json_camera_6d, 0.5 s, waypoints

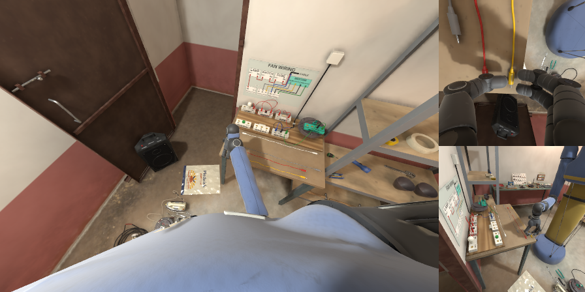R 61 47 1073, -7 53 85, -35 78 -51, 16, tips 0 -19 157, 15 18 159, -15 19 159. Base. Camera 1735, 0 -54 -84
{"arm": {"position": [0.061, 0.047, 1.073], "rotation": [0.935, 0.328, -0.131, -0.348, 0.785, -0.513], "gripper": 0.016, "thumb": [0.000, -0.019, 0.157], "index": [0.015, 0.018, 0.159], "middle": [-0.015, 0.019, 0.159]}, "base": [0.000, 0.000, 0.000]}

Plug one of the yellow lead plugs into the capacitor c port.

{"arm": {"position": [0.062, 0.056, 1.087], "rotation": [0.938, 0.322, -0.127, -0.340, 0.789, -0.511], "gripper": 0.017, "thumb": [0.000, -0.021, 0.159], "index": [0.015, 0.019, 0.160], "middle": [-0.015, 0.019, 0.160]}, "base": [0.000, 0.000, 0.001]}
